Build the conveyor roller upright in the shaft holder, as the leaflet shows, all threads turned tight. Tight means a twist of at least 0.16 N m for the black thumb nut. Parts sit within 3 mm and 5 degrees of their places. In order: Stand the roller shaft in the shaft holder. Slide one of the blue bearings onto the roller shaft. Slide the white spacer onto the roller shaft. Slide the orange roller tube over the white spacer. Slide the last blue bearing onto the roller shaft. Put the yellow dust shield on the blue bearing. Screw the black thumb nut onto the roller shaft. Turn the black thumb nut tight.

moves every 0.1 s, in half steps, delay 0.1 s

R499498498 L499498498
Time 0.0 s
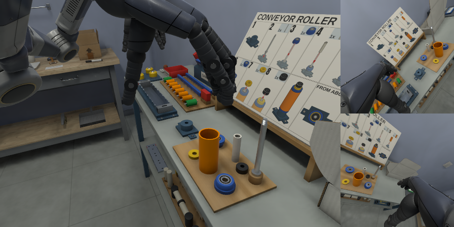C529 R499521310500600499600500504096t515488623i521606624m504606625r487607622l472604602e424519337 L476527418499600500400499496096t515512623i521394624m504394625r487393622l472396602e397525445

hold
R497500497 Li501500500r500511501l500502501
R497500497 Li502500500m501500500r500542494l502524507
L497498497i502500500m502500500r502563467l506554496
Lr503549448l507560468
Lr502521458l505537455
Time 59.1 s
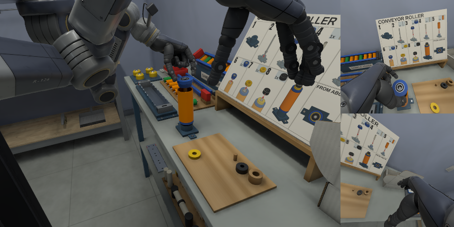C529 R528521321500600499600500499096t515488623i521606624m504606625r487607622l472604602e454519352 L506546405525588460416500447038t515490625i515418626m506456567r490459559l479460553e431564436

L499494498t500499500m500500506
Lr500501504l500500503
Lt500496500i500504500m500500503r500500503l500500503
Lt500489500i500512500l500500502
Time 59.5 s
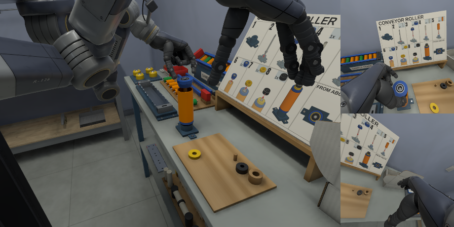C529 R528521321500600499600500499096t515488623i521606624m504606625r487607622l472604602e454519352 L506545405525588460415500447036t515489625i515418626m506456574r490460565l479461559e431563437

Lt500489500i500512500
Lt500490500
Lt500497500i500506500
Lt500497500
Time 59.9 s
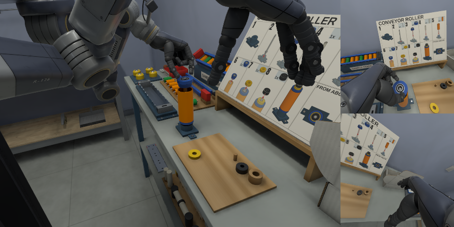C529 R528521321500600499600500499096t515488623i521606624m504606625r487607622l472604602e454519352 L506545405525588460415500447019t515477625i515430626m506456574r490459566l479461560e431563437

Lt500496499i500505499
Lt501483496i502516495m500500498r500500498l500500498
L497500497t500498500i499500500m500500501r500501500l501500500
L497510497i499495501m500500501r500500501
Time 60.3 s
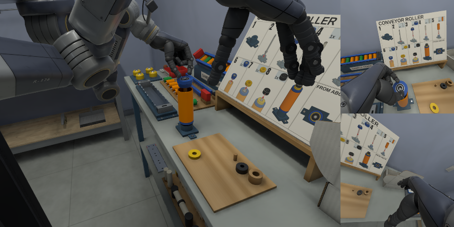C529 R528521321500600499600500499096t515488623i521606624m504606625r487607622l472604602e454519352 L506545405525588460415500447003t515467623i516442623m506456573r490459565l479461559e431563436

L499518498m500500501l500500501
L498524500
L498530500
L499536496i499497501
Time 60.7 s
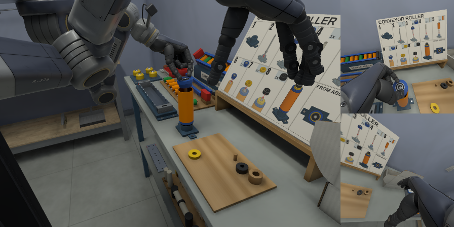C529 R528521321500600499600500499096t515488623i521606624m504606625r487607622l472604602e454519352 L506548406527588460416501446011t518472624i516436624m506456575r490459566l479461560e428567431

L501542496t496502500i499496501e474524463
L503548497t494502500
L503548497t493503501i499495502
L501546494t495497500i500500501m500500499r500500499
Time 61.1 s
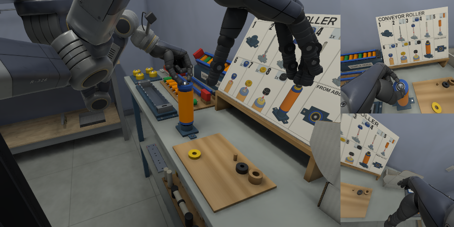C529 R528521321500600499600500499096t515488623i521606624m504606625r487607622l472604602e454519352 L506553406527588460416501446011t520472624i516436624m506456575r490459566l479461560e423571425

L501544496t496490498i500507499m500500497r500500497l500500498
L503544495t497484496i501513496l501500497
L505544495t495487496i500512496m500500497r500500497
Lt496495498i500509498m500500497r500500497l501499497
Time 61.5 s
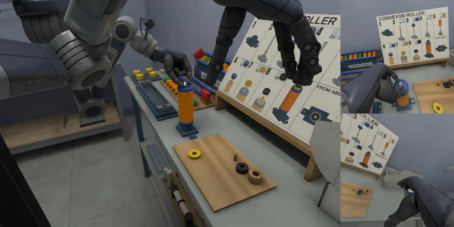C529 R527521320500600500600500499096t515488623i521606624m504606625r487607622l472604602e454519352 L506554406530587461416505446001t521464622i518439623m506456572r490460563l479461557e421573420

Lt495498500i499505500m500500497r500500497
L503538495t495496499i500506499l500500498
L503526495t495500501i499502501m500501500r499500500l501500500
L503510495t494508502i498494502m500500503r500500502l501501502
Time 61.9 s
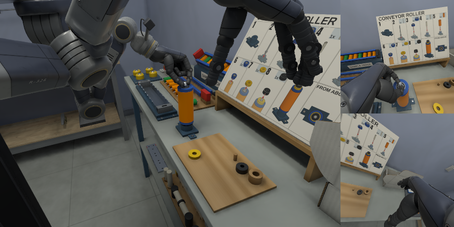C529 R528521321500600500600500499096t515488623i521606624m504606625r487607622l472604602e454519352 L506554406529587461416504446000t521464622i518440623m506457569r490460560l479460555e422573422

L503490495t494514503i498489503m500500505l500501504
L501470496t495515502i498487502r500500502
L497458495t496512501i498490501r500500502l500500503
L495460495t499504500i499497500m500500501r500500502
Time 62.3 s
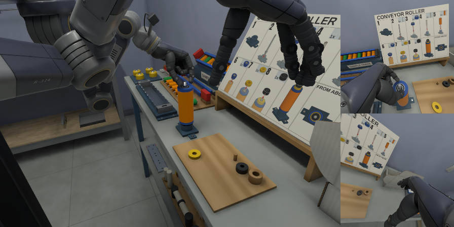C529 R529522321500600499600500499096t515488623i521606624m504606625r487607622l472604602e455519352 L507550406525588460416500446019t516477624i516429625m506457573r490460563l479461558e429567432

L495476497t499500500r500500502
Lt500499500i500501500r500500502
Li500501500
hold
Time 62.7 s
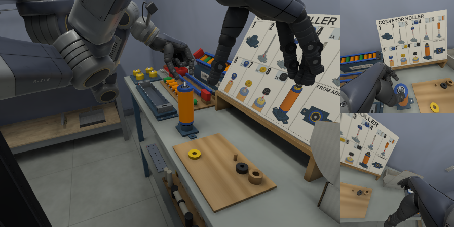C529 R528521321500600499600500499096t515488623i521606624m504606625r487607622l472604602e454519352 L506546405525588460416500446022t514479624i515427625m506457574r490460566l479461560e431565435

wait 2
Li500499500
Lt500508502i499491502
Lt500520501i499479501
Lt500528499i500472498
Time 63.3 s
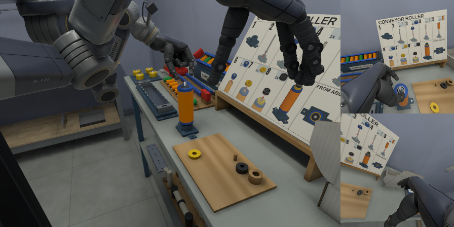C529 R528521321500600499600500499096t515488623i521606624m504606625r487607622l472604602e454519352 L506546405525588460415500447030t514484626i514421627m506457574r490460566l479461560e431565435

Lt501525497i501478496
L499498498i501488497
hold
hold
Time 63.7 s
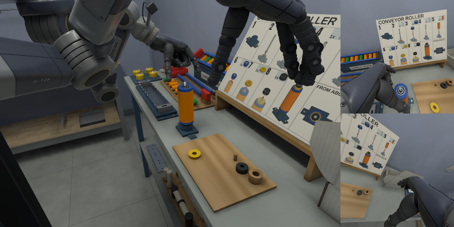C529 R528521321500600499600500499096t515488623i521606624m504606625r487607622l472604602e454519352 L506546405525588460415500447071t515512623i515395624m506457574r490460566l479461560e431565435

hold
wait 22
L503494478504502501500t500496501i500510502e518484517
L511492455507506504500t500488501i500518498e546470530
L519500431514510510500t500486501i500517495e581458530
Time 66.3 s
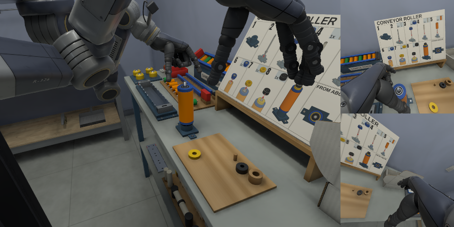C529 R528521321500600499600500499096t515488623i521606624m504606625r487607622l472604602e454519352 L508545401523589462414500448061t515507624i515406625m506457574r490460566l479461560e436561438

L526512414521514514500t500488498i500514486e603438532
L526534412526514513500t500490493i501511486e598438520
L520556420526510513500t500488484i500504492e582462494
L511572433524508512500t500490485i500502496e562488474
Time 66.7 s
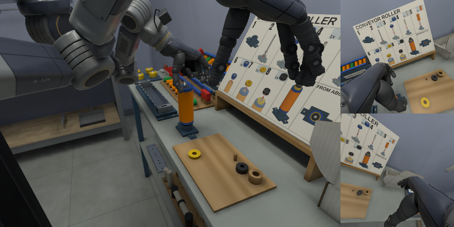C529 R528522321500600499600500499096t515488623i521606624m504606625r487607622l472604602e454519352 L513554383511597477410500457035t516490617i516422609m506457574r490460566l479461560e457550441

L502582441524506510500t499496491i500501498e543504467
L496590450522504510500t499499500i500502499e530512468
L490594456520502509500t501491498i502509497m500500498r500500498l500500498e520516470
L488594464515502508500t501497499i501503499m499500500r499500500l500500499e504520474
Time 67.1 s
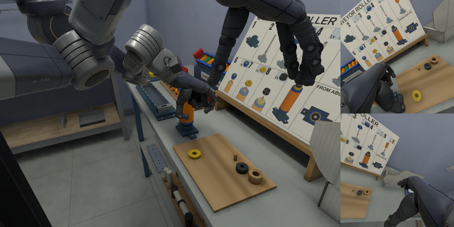C529 R528521321500600499600500499096t515488623i521606624m504606625r487607622l472604602e454519352 L512574373503600495409500460027t515483609i516426607m506457574r490460566l479461559e465552434

L485588469511504505500t501500498i500497501m500500501e492522482
L485572478r500500501l500500501e488518491
L489550485502502500500i499497501
L494524492500502500500
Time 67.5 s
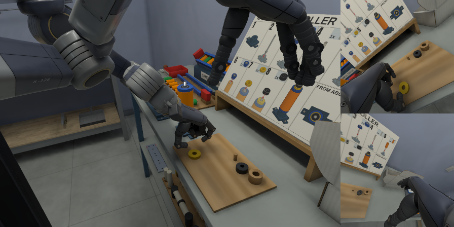C529 R528521321500600499600500499096t515488623i521606624m504606625r487607622l472604602e454519352 L510590368500600500408500462028t516483607i516423608m506457574r490460566l479461559e463556431

L497506497
hold
hold
L500510500
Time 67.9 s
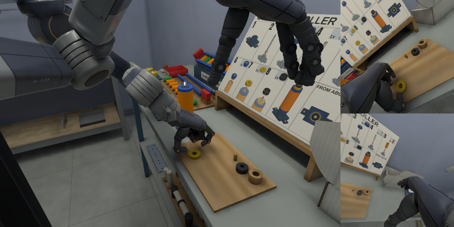C529 R528521321500600499600500499096t515488623i521606624m504606625r487607622l472604602e454519352 L510591368500600500407500462028t516483607i516423608m506457574r490460566l479461560e462556431

L502524500
L500526500
L500520500
L500512498
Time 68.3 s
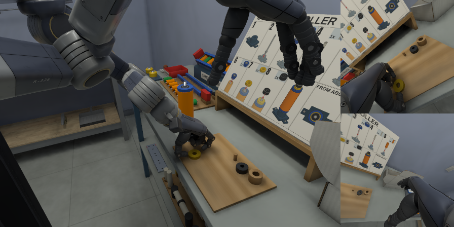C529 R528521321500600499600500499096t515488623i521606624m504606625r487607622l472604602e454519352 L510596369500600500407500462028t516483607i516423608m506457574r490460566l479461560e460557432

hold
L497498497
Lt500495500i500504500
Li501505500
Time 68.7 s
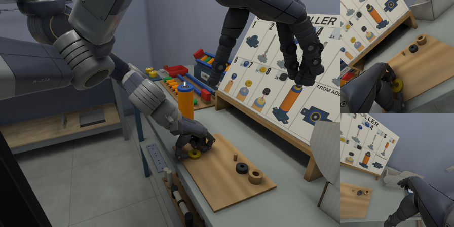C529 R528521321500600499600500499096t515488623i521606624m504606625r487607622l472604602e454519352 L510597368500600500407500462026t516482607i516424608m506457574r490460566l479461560e460557432

Li501505500
Lt501498500i501505500
Li500505500
Lt500503499i500501499
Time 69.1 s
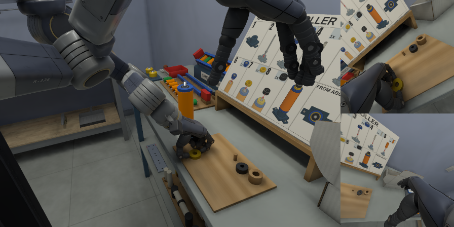C529 R528521321500600499600500499096t515488623i521606624m504606625r487607622l472604602e454519352 L510597369500600500407500462020t517479607i517430608m506457574r490460566l479461560e460557432

Lt499500499i500502499m500500499r500500499l500500499
Lt499496498i500503498m500500497r500500497l501500497
Lt500495499i501505498
Lm500500497r500500497l501499497
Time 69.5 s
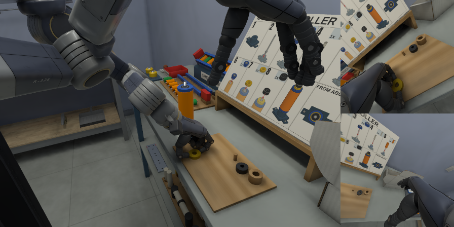C529 R528521321500600499600500499096t515488623i521606624m504606625r487607622l472604602e454519352 L510597369500600500407500462019t516478606i517431607m506457572r490460564l479461557e460557432

Lt501495499i501507498m500500497r500500497
Lm500500497r500500497l500500498
Lm500500497r500500497l500500498
L498496500m500500497r500500497l500500498
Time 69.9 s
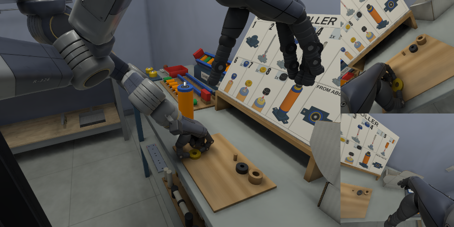C529 R528521321500600499600500499096t515488623i521606624m504606625r487607622l472604602e454519352 L510596369500600500407500462018t517477607i517431607m507457568r490460560l479460554e460557432

L500482502
L502462507500502500500t500495498m500500497r500499498l500499498
L504438516500506500500e515476516
L504420526500510500500e515466524
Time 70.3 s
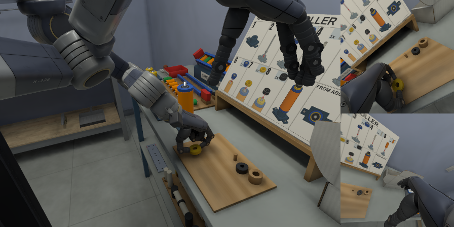C529 R528522321500600499600500499096t515488623i521606624m504606625r487607622l472604602e454519352 L511586371500600500406500465018t517477607i517431607m507456565r490459557l479459552e461554434

L504414534500512500500i501507498m500499498r499499499l500499499e507464531
L503412540502514500500e500462535
L498414541502516500500e493462537
L494414542500516500500r500499499e487462538
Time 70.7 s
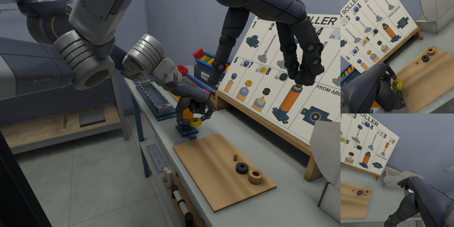C529 R528521321500600499600500499096t515488623i521606624m504606625r487607622l472604602e454519352 L512569379500600500403500474019t517477607i517431607m507456563r490458557l478458551e461546441

L493414544500514500500e487464536
L493418546500510500500e487446542
L495426552500500500500e483418551
L496438559500490500500e467404558
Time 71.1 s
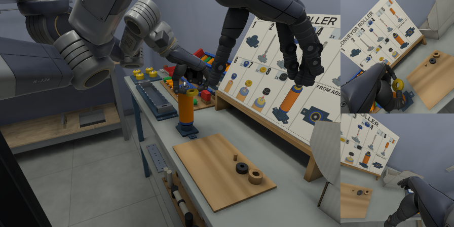C529 R528521321500600499600500499096t515488623i521606624m504606625r487607622l472604602e454519352 L511552390500600500402500480019t517477607i517431607m507455563r490458556l478458551e458533451

L489466561500482500500e451428548
L483492560500476500500e448474528
L483510545500478500500
L484518531500484500500
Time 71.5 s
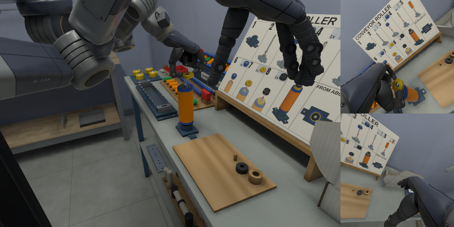C529 R528521321500600499600500499096t515488623i521606624m504606625r487607622l472604602e454519352 L508548403500600499406500466019t517477607i517431607m507455563r490458556l478458551e448525458

L490514514502492500500
hold
hold
hold
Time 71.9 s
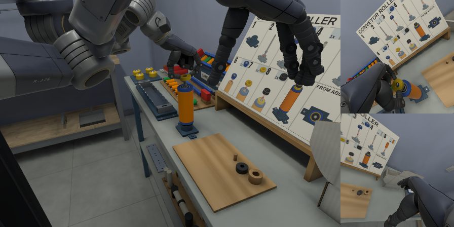C529 R528521321500600499600500499096t515488623i521606624m504606625r487607622l472604602e454519352 L507550405500600500407500462019t517477607i517431607m507455563r490458556l478458551e445526459

L498500500499500504500
L498502500498500508500
L499502498498500510500e508488502
L499504498498500510500e502480507
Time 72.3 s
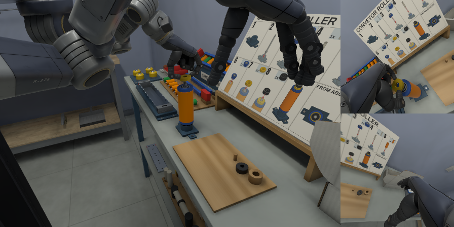C529 R528521321500600499600500499096t515488623i521606624m504606625r487607622l472604602e454519352 L507551405495600499408495462019t517477607i517431607m507455563r490458556l478458551e446525459

L497512497499500506500e497482505
L496520499499500504500e493488502
L496524499
L499524498t500496498i501505499r500499500
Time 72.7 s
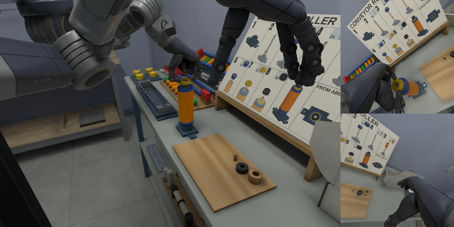C529 R528521321500600499600500499096t515488623i521606624m504606625r487607622l472604602e454519352 L507555405491600498408491462019t517477607i517431607m507455563r490458556l478458551e445523460

L499514498t500499500i500502500r500499500
Lt500501500i500499500r500501500
Lt500503500i500498499r500501500
Lt500504500i500497499
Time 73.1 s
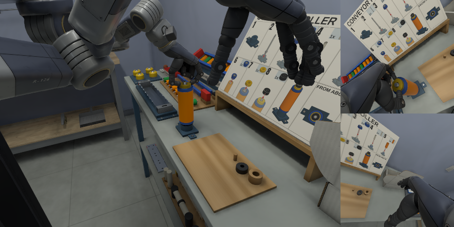C529 R528521321500600499600500499096t515488623i521606624m504606625r487607622l472604602e454519352 L507557405491600498408491462020t517478607i517430607m507455563r490458556l478458551e444524459

Lt499505500i499496500
Lt499504500i499494500m500501505r500500503l500502504
Lm500502507r500501504l500501503
Lm500501507r500501507l501501506
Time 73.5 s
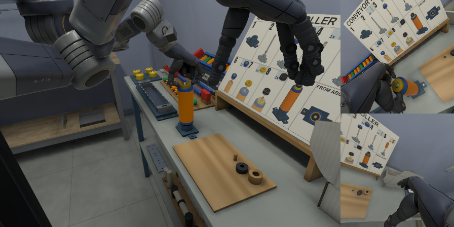C529 R528521321500600499600500499096t515488623i521606624m504606625r487607622l472604602e454519352 L507557405491600498408491462028t516483607i516424607m507457567r490459559l478460554e444524459

Lm500500506l501501504
Lr500501504l501501504
Lm500499503r500500502l500500502
Lr500500502
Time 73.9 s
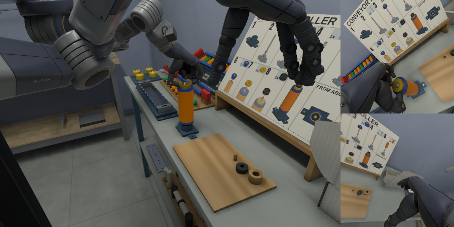C529 R528521321500600499600500499096t515488623i521606624m504606625r487607622l472604602e454519352 L507557405491600498408491462029t516484607i516423607m507456574r490460565l479461559e444524459

Ll500500501
hold
L499496498
L497478497
L497460497
L499452498e516468502
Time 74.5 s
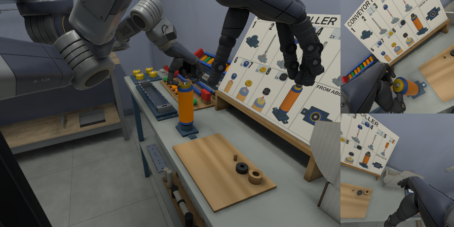C529 R528521321500600499600500499096t515488623i521606624m504606625r487607622l472604602e454519352 L507554405491600498408491462029t516484607i516423607m507456574r490460566l479461560e446522459

L498454500e509458506
L496472499e503468505
L497490497
hold
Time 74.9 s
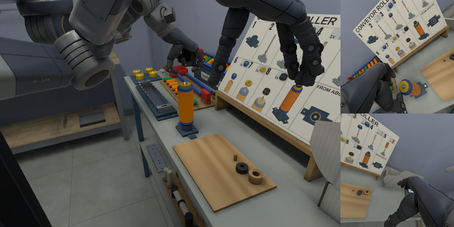C529 R528522321500600499600500499096t515488623i521606624m504606625r487607622l472604602e454519352 L507546405491600498408491462029t516484607i516423607m507456574r490460566l479461560e447516460

hold
Li500500501
Lt501501504i500497506m499500504
Lt502508512i501488514m499495522
Lt502518516i502478515m498475542
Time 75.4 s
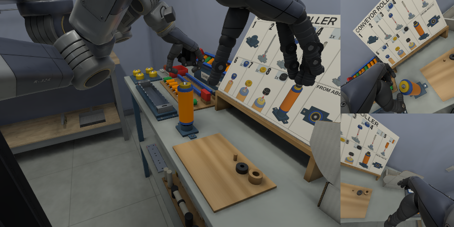C529 R528521321500600499600500499096t515488623i521606624m504606625r487607622l472604602e454519352 L507546405491600498408491462034t517486612i516418615m506456582r490460566l479461560e447516460

Lt498525511i505477509m499452542
Lt498519504i506489503m501446526
Lt498510500i505495500m503463508
Lm502482500
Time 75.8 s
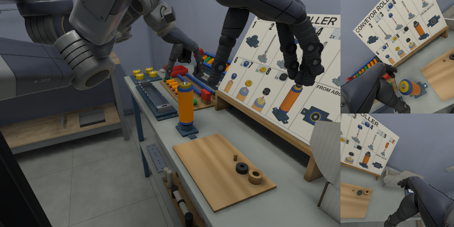C529 R528521321500600499600500499096t515488623i521606624m504606625r487607622l472604602e454519352 L507546405491600498408491462096t516511623i522396625m506400626r490460566l479461560e447516460

hold
L499500496t500495501i501507501m500504500
L506508485t500487501i501512501m500513500
L516520469t500485501i500513500
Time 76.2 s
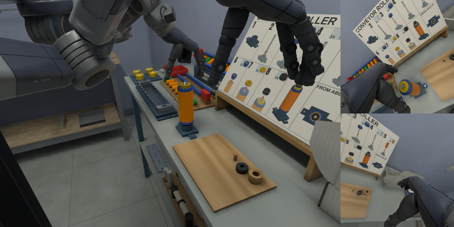C529 R528521321500600499600500499096t515488623i521606624m504606625r487607622l472604602e454519352 L507547404491600498408491463089t516506624i524402626m506400625r490460566l479461560e449516460

L529532451500500498500t499488500i500511500m500512500
L537542435501500496500t499489500i500512500m500512500
L539546427501502496500t500487500i500513500m500512500
L539546425501504496500t500488500i500512500m500512500e571514456
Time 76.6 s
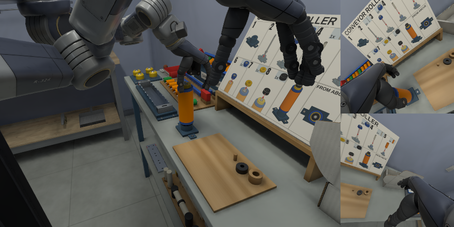C529 R528522321500600499600500499096t515488623i521606624m504606625r487607622l472604602e454519352 L515556391493600498407493463057t515489625i524418625m506417625r490460566l479461560e464520453

L539546425501506494500t500495500i500502500m500503500e565512452
L537548427501506494500t502476495i499512498m499512497r500500498l500500498e560518449
L539548427499506496500t500498500i500503500m500504500r499500500l501500500e555520446
L541548428499508496500t501491498i500507499m500507499r499500500
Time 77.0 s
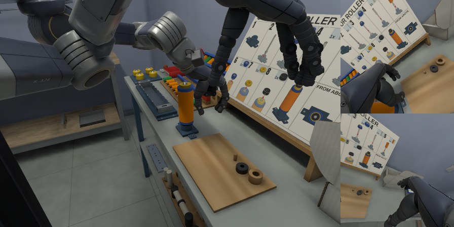C529 R528522321500600499600500499096t515488623i521606624m504606625r487607622l472604602e454519352 L525567375496600499406496467028t516471623i523429625m506428624r490460565l479461559e477523441

L541548428500510494500t499509502i501497501m500498502r500500501l500500501
L539550427500510494500m500498501
L538548429501508496500e537518441
L535546432501508496500i500499500e533512442
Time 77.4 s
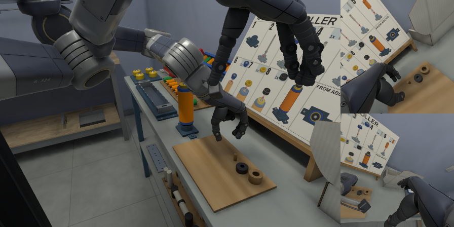C529 R528521321500600499600500499096t515488623i521606624m504606625r487607622l472604602e454519352 L534579360499600500403499474038t515479625i524427625m506426625r490460566l479461560e486528428

L526536445499508498500
L517524463499506498500
L509510482
L501502494
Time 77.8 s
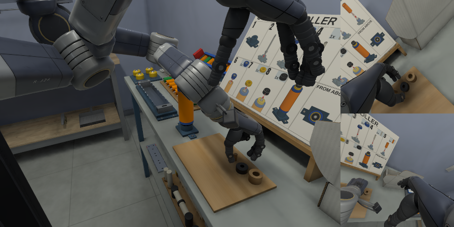C529 R528522321500600499600500499096t515488623i521606624m504606625r487607622l472604602e454519352 L539585351500600500402500478039t515480625i524426625m506426625r490460566l479461560e490530421

hold
hold
L498514500
L498528500t500494500i500504500m500504500
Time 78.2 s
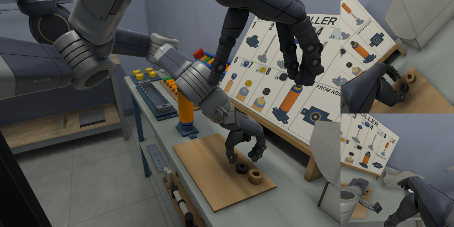C529 R528521321500600499600500499096t515488623i521606624m504606625r487607622l472604602e454519352 L539586351500600499402500478039t515480625i524426625m506426625r490460566l479461560e489531421

L498528500500502500500t500493500i500505500m500505500
L498524500t500494500i500505500m500505500
L498514500t500494500i500505500m500505500
Lt500495500i500505500m500505500
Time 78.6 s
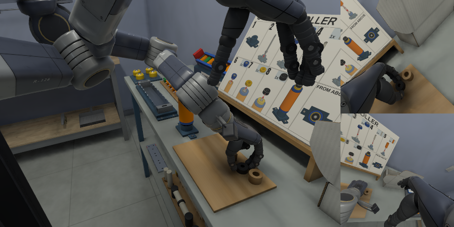C529 R528521321500600499600500499096t515488623i521606624m504606625r487607622l472604602e454519352 L539591351500600499402500479027t515474625i524432626m506432626r490460566l479461560e488534421

Lt500499500i500501500m500501500
Lt501493498i499502499m500502499l500500499
Lt501487496i499505498m500504498r500500497l501500497
Lt502484495i499507498m500507497
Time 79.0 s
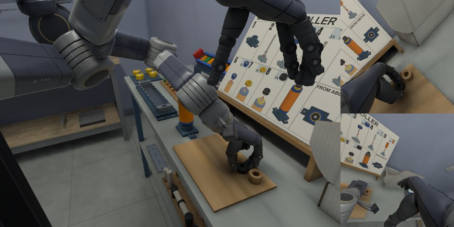C529 R528521321500600499600500499096t515488623i521606624m504606625r487607622l472604602e454519352 L539591351500600499402500479025t515472625i524432625m506432626r490460565l479461558e488534421

L499496498i499508498r500500497l501499497
L496478501500498500500t501488497m500506498r500500497l501500498e508482500
L493454504500494500500t500491498i499506499m500505499l500500498
L484430515500488500500r500500497l500500498
